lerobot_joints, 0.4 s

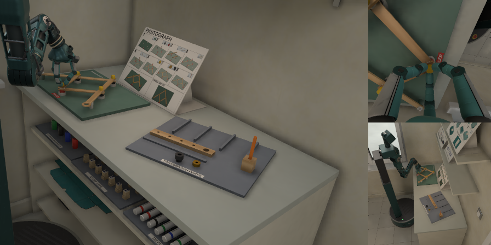R joints -34 8 114 -39 -104 -123, 401 135 849, 0 0 -100, -78 62 0, 12, tips 0 -14 152, 12 7 152, -13 8 152. Torso joints 671. Base. Camera -629 -916 1393, 82 38 -43, 47 -88 12
{"j1.pos": -34.0, "j2.pos": 7.5, "j3.pos": 114.4, "j4.pos": -39.1, "j5.pos": -103.9, "j6.pos": -123.4, "grip.pos": 8, "thumb_x.pos": 0.0, "thumb_y.pos": -13.7, "thumb_z.pos": 151.6, "index_x.pos": 12.2, "index_y.pos": 7.0, "index_z.pos": 151.6, "middle_x.pos": -13.1, "middle_y.pos": 7.6, "middle_z.pos": 151.7, "t1.pos": 670.8, "forward.pos": 0.0, "left.pos": 0.0, "turn_left.pos": 0.0}

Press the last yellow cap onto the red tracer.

{"j1.pos": -34.4, "j2.pos": 7.1, "j3.pos": 112.8, "j4.pos": -38.9, "j5.pos": -102.6, "j6.pos": -121.9, "grip.pos": 20, "thumb_x.pos": 0.0, "thumb_y.pos": 16.3, "thumb_z.pos": 130.6, "index_x.pos": -23.1, "index_y.pos": -14.1, "index_z.pos": 119.5, "middle_x.pos": 22.8, "middle_y.pos": -13.4, "middle_z.pos": 119.7, "t1.pos": 670.6, "forward.pos": -0.1, "left.pos": 0.0, "turn_left.pos": 0.0}
